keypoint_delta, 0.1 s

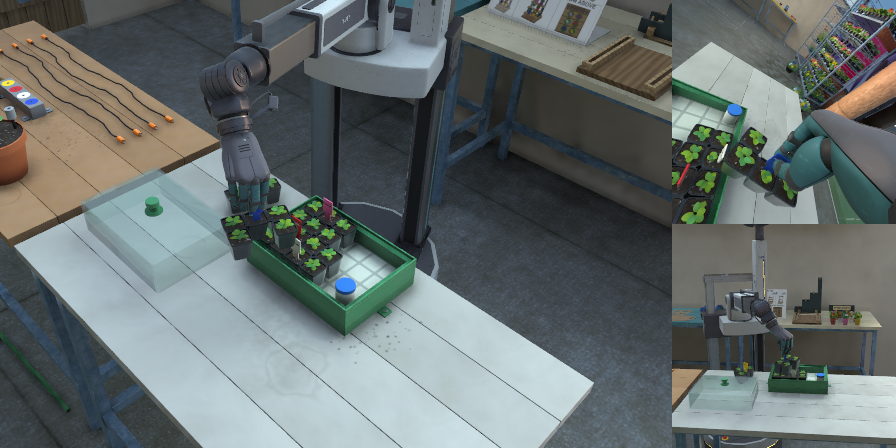R -132 780 994, 1 100 -2, 39 -2 -92, 0, tips 15 41 121, 21 53 121, 3 54 123, -13 49 120, -28 51 106. Base. Camera 1852, 1 64 77, 100 -2 0

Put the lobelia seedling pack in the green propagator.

R559470514504501496493500493t502515493i499491497m501494497r500501500l500500500 B500500500
